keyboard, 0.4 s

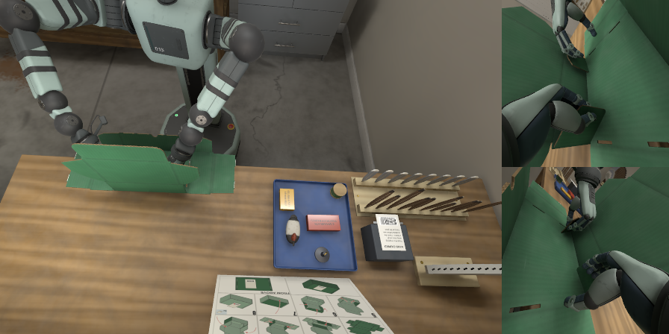R -382 822 347, 18 97 -15, 74 -23 -64, 58, tips 12 4 105, 18 75 105, 3 74 105, -10 74 102. L -207 831 328, 7 98 -18, 86 4 51, 0, tips 14 -34 102, 17 -43 105, 3 -41 102, -9 -39 100. Base. Camera 1687, 7 91 41, 100 -7 0

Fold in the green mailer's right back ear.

R> d3 r16 s1 middle 0 -1 0 ring -1 1 0 L> r1 s1
